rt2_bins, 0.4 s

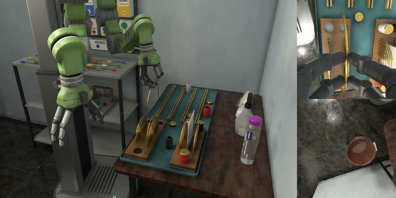R 202 -536 275, 0 0 -100, 48 88 0, 126, tips 18 -74 147, 18 74 147, -18 74 147, -18 -74 147. L 364 -107 250, 16 -2 -99, 97 -18 16, 0, tips 18 8 147, 18 -8 146, -18 -8 146, -18 8 146. Base. Camera 511 -1138 698, -14 88 -45, 99 16 -1

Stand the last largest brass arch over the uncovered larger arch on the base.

0 128 128 128 128 128 128 0 128 128 128 128 128 128 128 128 128 128 128 128 108 77 97 128 128 128 255 128 128 128 128 128 128 128 128 128 128 128 128 128 128 128
